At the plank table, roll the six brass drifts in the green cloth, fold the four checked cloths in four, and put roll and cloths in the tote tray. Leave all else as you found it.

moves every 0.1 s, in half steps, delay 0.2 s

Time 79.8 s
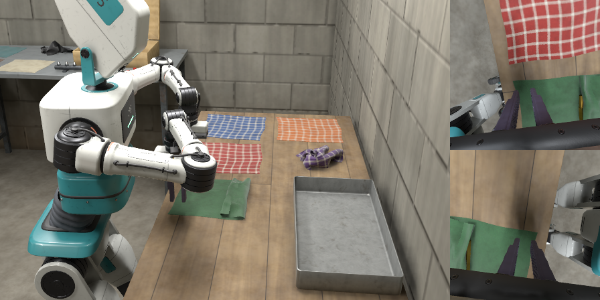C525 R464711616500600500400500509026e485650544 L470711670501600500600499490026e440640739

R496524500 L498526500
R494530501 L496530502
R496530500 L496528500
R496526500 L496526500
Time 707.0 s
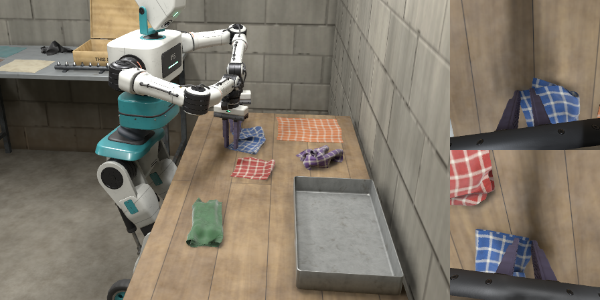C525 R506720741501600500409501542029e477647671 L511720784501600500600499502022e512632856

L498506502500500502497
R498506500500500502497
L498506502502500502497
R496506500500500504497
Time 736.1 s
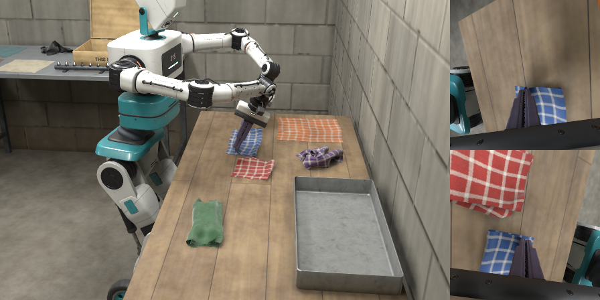C525 R510714727460591504409459508002e480644677 L519714786459591504591541492002e515636850

R510514499498500484500 L508516501498500486500
R516512500497500476500 L512512501497500476500
R518508498497500472500 L514508498497500470500
R518508498499500470500 L514508498499500470500
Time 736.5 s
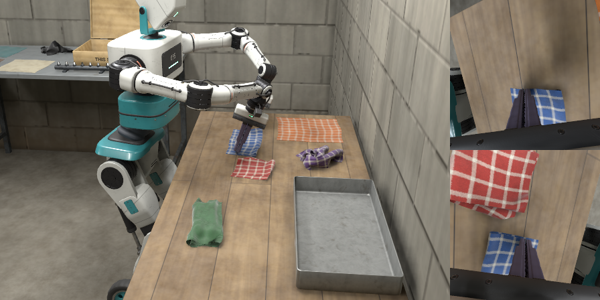C525 R512718727468595503406468508002e479644674 L520718786468595503594532491002e514635851

R518506498499500472500 L514508498499500472500
R512504499498500484490 L510506499498500482500
R504502500499500494500
hold
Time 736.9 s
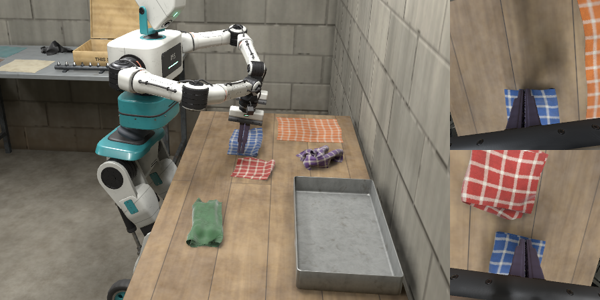C525 R515719726488599501401488509003e476642668 L523719786488599501599512491002e513633855

hold
hold
hold
hold
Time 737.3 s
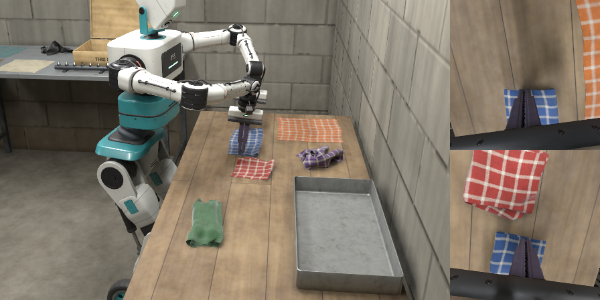C525 R516719726490599501401490509002e476642668 L523719786489599501599511491002e512633856

R500502500500500500534 L502504500500500500534
hold
L500502500
L500502500
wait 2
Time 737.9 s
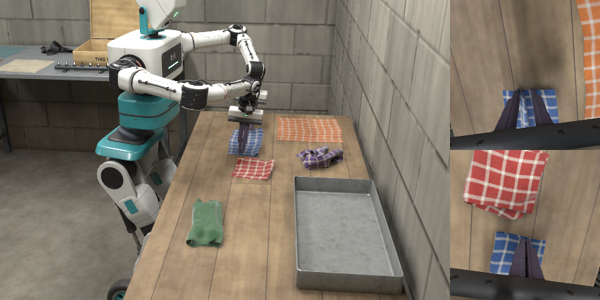C525 R516719726490599501401490509008e476642668 L523719786489599501599511491035e512633856

hold
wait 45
L498500500
R498500500
hold
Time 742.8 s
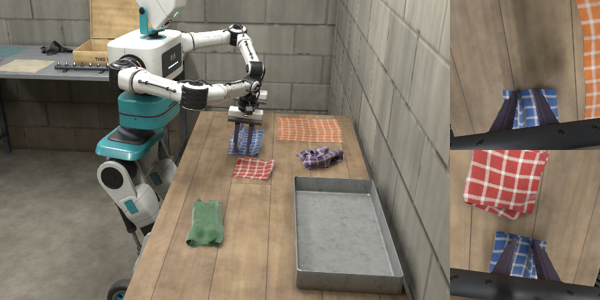C525 R516719726490599501401490509036e476642668 L523719786489599501599511491036e512633856

hold
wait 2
R500502500500500496500 L498502500499500494500
R500504500499500490500 L498504500499500490500
R498504500499500488500 L500504500499500488500
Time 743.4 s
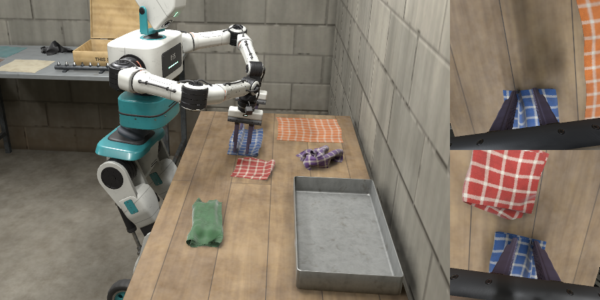C525 R515719726490599501401490509036e476642667 L523719786489599501599511491036e512633856

R500504500499500488500 L502504500499500488500
R500506500499500488500 L500506500501500488500
R500504500501500490500 L500506500501500490500
R500502500 L500502500499500494500
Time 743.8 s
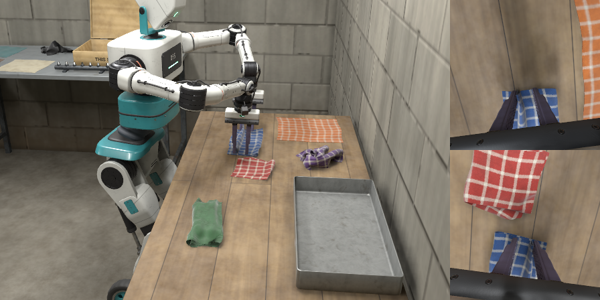C525 R515720726498600500400498509036e474642665 L523720786498600500600502490036e512633857

Le500494498
hold
R500502500 L500502500
hold
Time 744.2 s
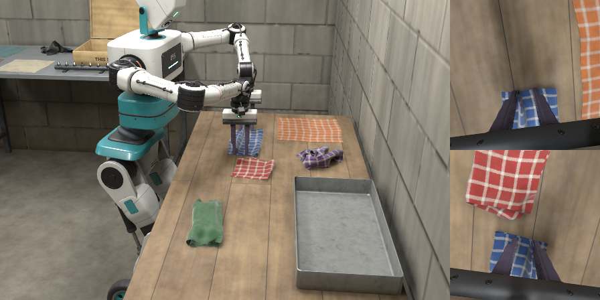C525 R515720726502600500400502509036e473642664 L523720786503600500600497491036e511632858

hold
R504502500500500500512 L504502500500500500512
R506502499 L506502499
R508502499 L508502499
R506502501 L508502499
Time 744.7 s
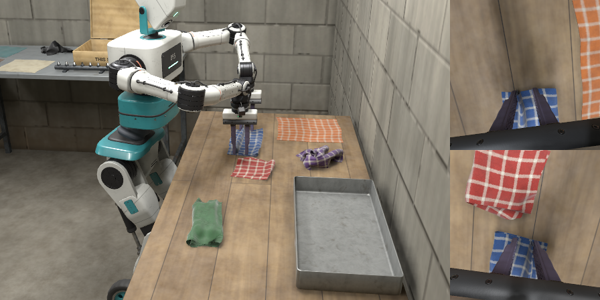C525 R515720726502600500400502509036e473642664 L523720786503600500600497491036e511632858

hold
R502502500
hold
hold
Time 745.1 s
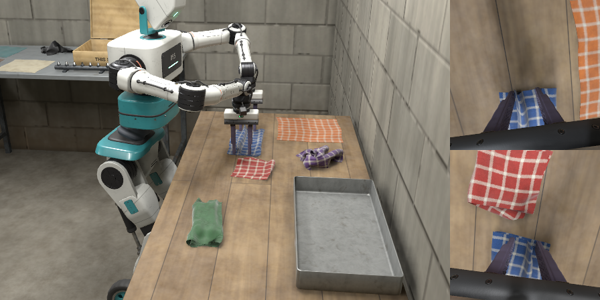C525 R517720726502600500400502509048e474642664 L524720786502600500600498491048e512632857

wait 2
R504502500500500498512 L504502500500500500512
R508502499 L508502499
R508502499500500500500 L508502499
R508502499 L508502499
hold
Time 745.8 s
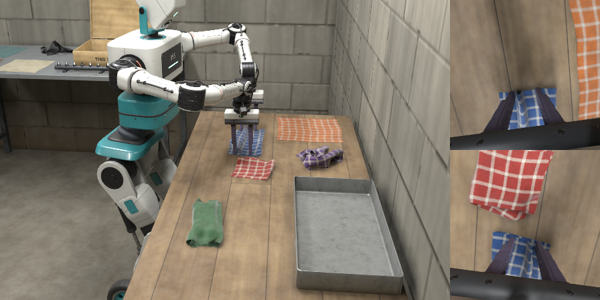C525 R517720726503600500400503509050e474642664 L525720786502600500600498491048e512632857

R502502502500500500500
hold
hold
hold
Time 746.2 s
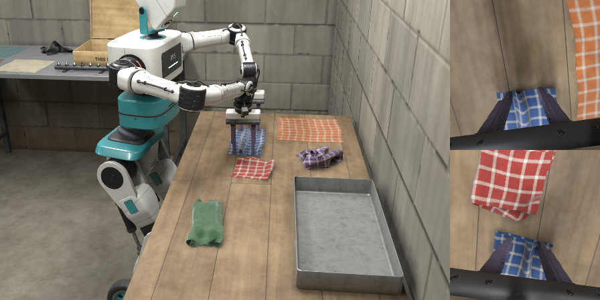C525 R518720726502600500400502509060e474642665 L526720786502600500600498490060e512632857

hold
R500492500500500500500 L500492502500500502500
R500482500 L500482502
R500476500500500502500 L502476500
R500478500e502484502 L500476498
R500486500e502484502 L500486500500500502500
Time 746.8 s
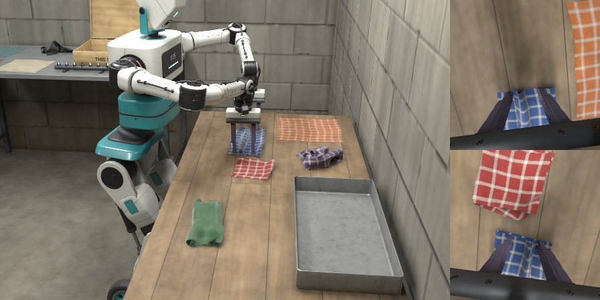C525 R518719726502600500400502509060e474641665 L526719786501600500600499491060e512631857

Re500496500 L500496500
hold
hold
hold
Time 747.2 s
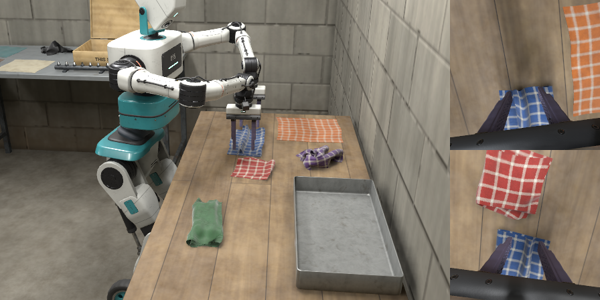C525 R518715726501600500400501509060e474639665 L526715786500600500600500491060e511630857

hold
R506498499500500500488 L504500500500500500490
R512498499500500502500 L508498499
L508498499500500502500
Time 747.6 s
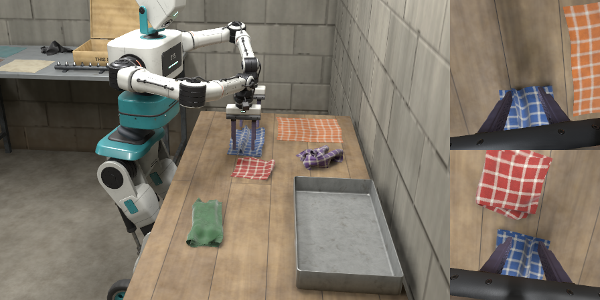C525 R518715726501600500400501509060e474639665 L526715786500600500600500491060e511630857

hold
R500500500
hold
hold
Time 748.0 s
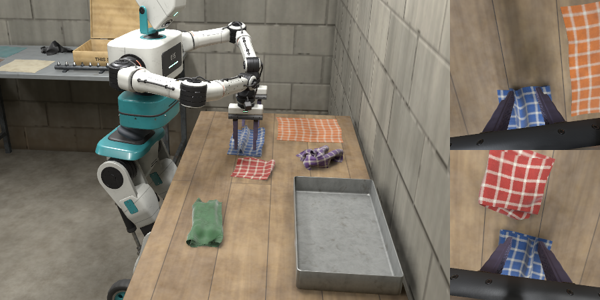C525 R520715726500600500400500509060e475639666 L527715785500600500600500491050e512630857

hold
hold
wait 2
R500506500 L500508500
R500514500 L500514500
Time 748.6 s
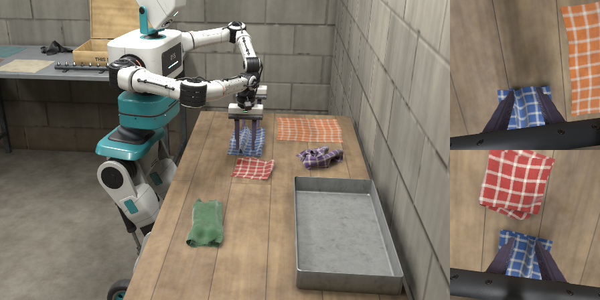C525 R520715726500600500400500509048e475639666 L527715786500600500600500490050e512630857

R500518500 L500516500
R500516500 L500516500
R500514500 L500516500
R500514502 L500514500
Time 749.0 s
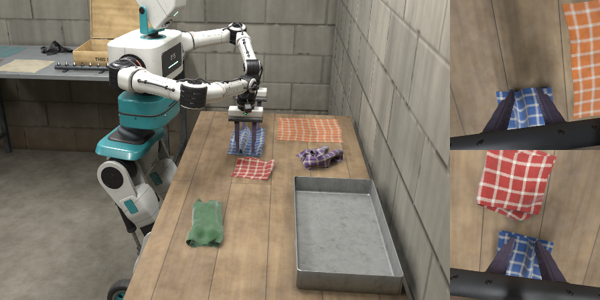C525 R520718726500600500400500509048e475641666 L527718786500600500600500490050e512631857

R500510502 L500508500
hold
hold
hold
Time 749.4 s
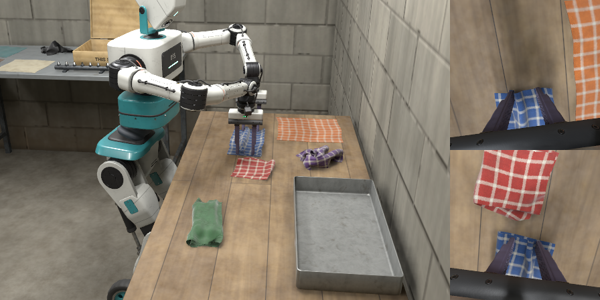C525 R520720726500600500400500509048e475642666 L527720786500600500600500491050e512632856

R496500500500500500513 L496502500500500500512
R494500501 L494502501
R494502499 L492500501
R494502499 L494500501
L496502500
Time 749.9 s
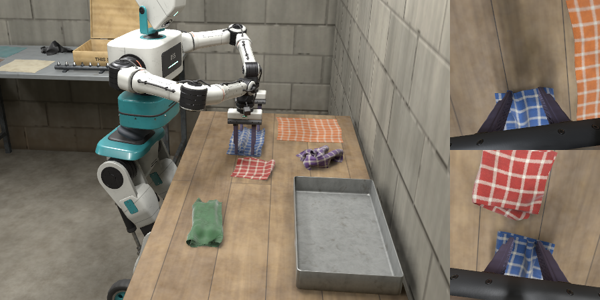C525 R519720726500600500400500509061e475642666 L526720786500600500600500490062e512632856

R498500500
hold
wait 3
R496502500500500500512 L498500500500500500511
R494502501 L494500501
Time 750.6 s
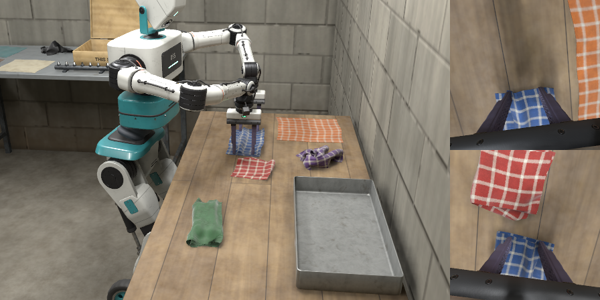C525 R518720726500600500400500509061e475642666 L525720786500600500600500491062e512632857

R492500501 L492502501
R492500499 L494502501
hold
R500502500
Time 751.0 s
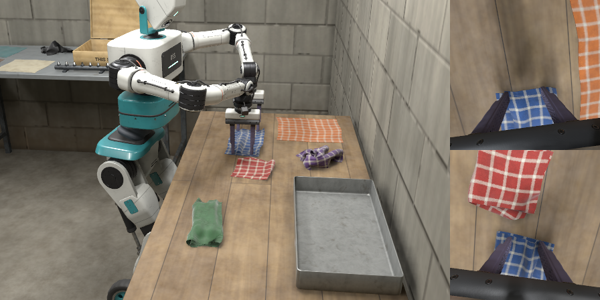C525 R517720726500600500400500509071e474642665 L524720786500600500600500491073e512632857

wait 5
R500500498 L500500502
R500500496 L498500504
R499502494 L498502504
R497502494 L500502504
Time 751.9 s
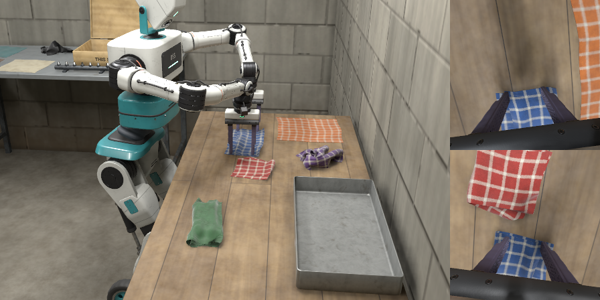C525 R516720726500600500400500509073e474642665 L524720786500600500600500491073e512632857

hold
hold
hold
R500490498 L500490502
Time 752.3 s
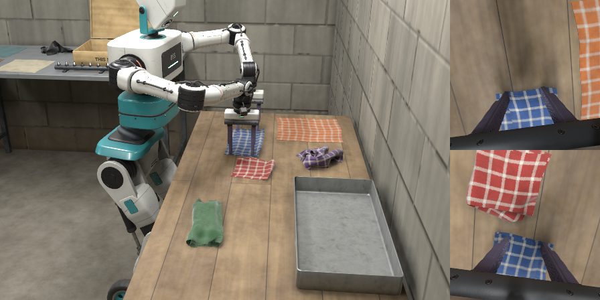C525 R516720725500600500400500509073e473642664 L524720787500600500600500491073e511632858

R500480498 L500480502
R502482500 L500484500
hold
L500498500
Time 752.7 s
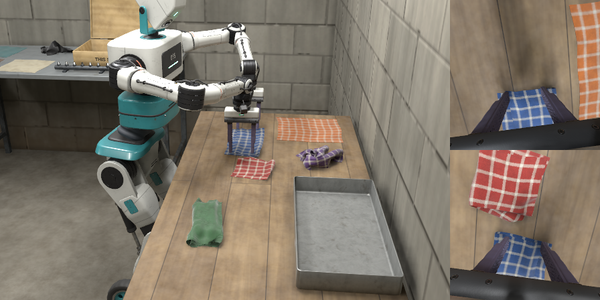C525 R516718725500600500400500509073e473641664 L524718787500600500600500491073e511632859

hold
hold
hold
R484500502500500498460e495492493 L486500500500500498460e498492502
R468500504500500496460 L470500501500500496460
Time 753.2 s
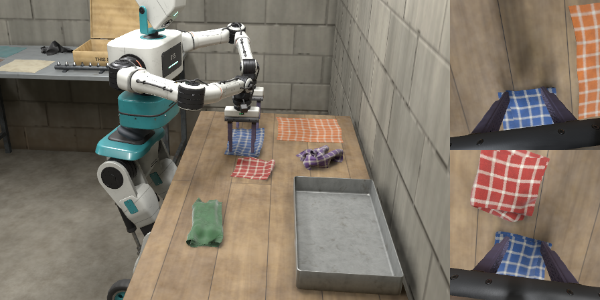C525 R516717725500600500400500509073e473641664 L524717787500600500600500491073e511631859

R464498504500500496460 L464498502500500496460
R466498504 L464498502
R466498502500500498460 L464500502500500498460
R466498504500500496478 L468500502500500496476
